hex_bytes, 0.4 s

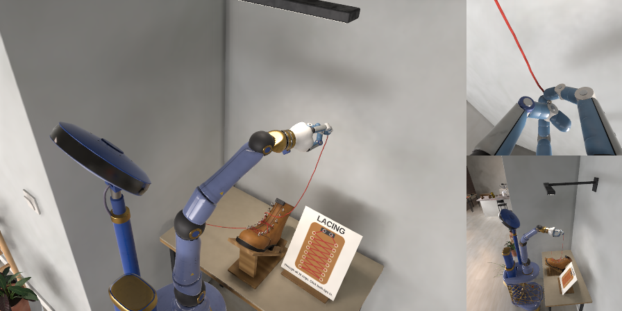R 317 634 1038, 89 12 45, -12 -88 47, 12, tips 0 28 99, 6 4 134, -6 3 132. Base. Camera 2174, 1 57 82, 100 -2 0

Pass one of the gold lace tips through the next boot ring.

91E68A82F82F6C497AED68007F67EE800800800800800800800800800
